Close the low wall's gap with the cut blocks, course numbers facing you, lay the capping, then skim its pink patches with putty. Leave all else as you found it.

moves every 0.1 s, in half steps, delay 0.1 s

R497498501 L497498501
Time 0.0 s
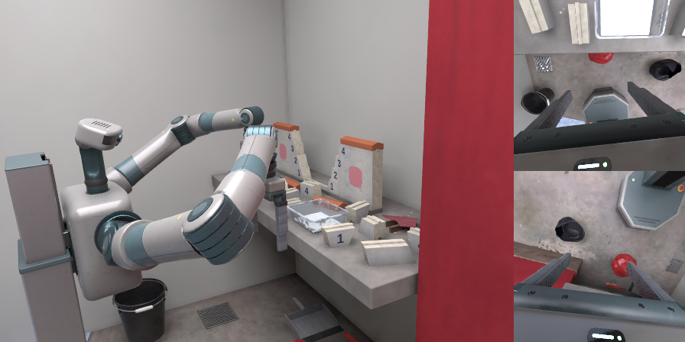C514 R500613491500600500449500586128e477570413 L493611605500600500552500414128e421558649

R497496501 L497496501
R497488501e502490501 L497490501e504494498
R497478501e502480501 L497478501e503482499
R497466501e502466501 L497466501e503470499
R497454501e502456501 L497454501e503458499
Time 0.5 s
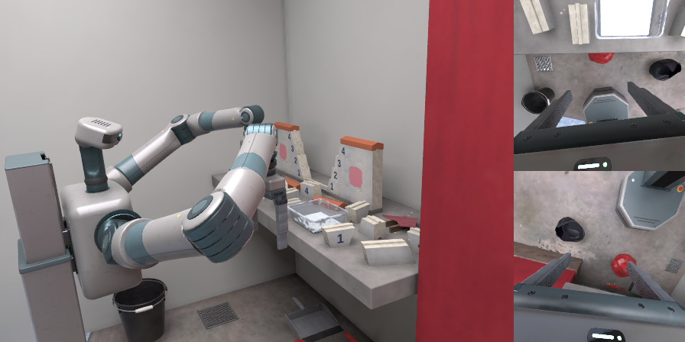C514 R500611491500600500449500586128e477569413 L493610605500600500552500414128e421557649

R497444501e502446501 L497444501e504450498
R497432501e501438503 L497432501e502442497
R497426501e501434506 L497426501e501438494
R497428501e502436504 L497428501e501438494
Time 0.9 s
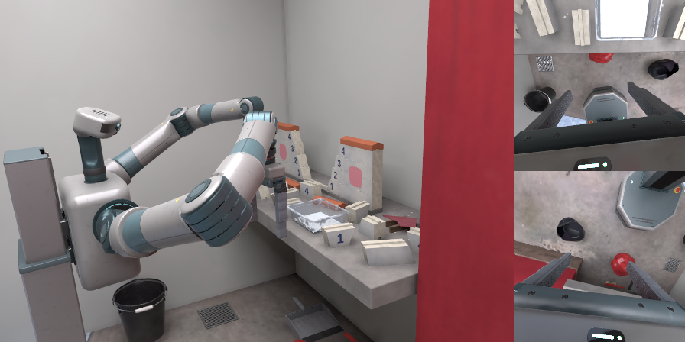C514 R500603491500600500449500586128e477561413 L493601605500600500552500414128e421549649

R497432501e502438504 L497434501e502440497
R497436501e502440501 L497438501e504442498
R497438501e502440501 L497440501e503442499
R497438501e502438501 L497438501e503442499
